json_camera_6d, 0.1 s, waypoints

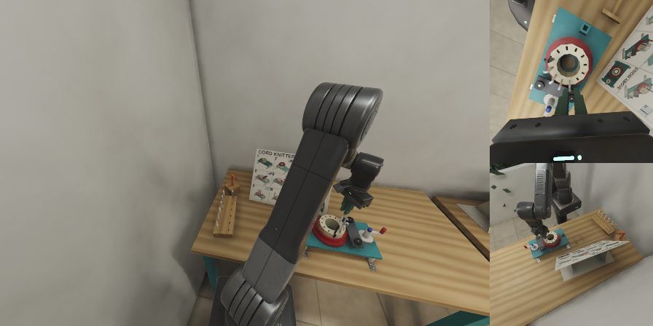R 413 193 689, 1 82 58, -33 -54 77, 9. Base. Camera 1562, 0 -82 -57
{"arm": {"position": [0.413, 0.193, 0.689], "rotation": [-0.945, 0.196, -0.263, -0.328, -0.542, 0.773], "gripper": 0.009}, "base": [0.000, 0.000, 0.000]}

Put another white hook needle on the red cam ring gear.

{"arm": {"position": [0.366, 0.150, 0.683], "rotation": [-0.911, 0.244, -0.332, -0.412, -0.521, 0.747], "gripper": 0.014}, "base": [0.000, 0.001, 0.000]}
